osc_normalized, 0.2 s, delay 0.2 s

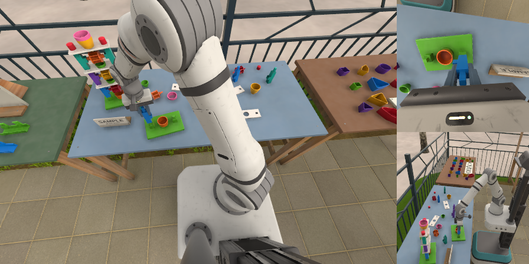R 422 360 141, 0 0 -100, -23 97 0, 23. Base. Camera -11 145 704, 49 -4 -87, -8 -100 0

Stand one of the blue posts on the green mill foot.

[0.002, 0.001, -0.043, 0.000, 0.000, 0.000, 0.74, 0.000, 0.000, 0.000]
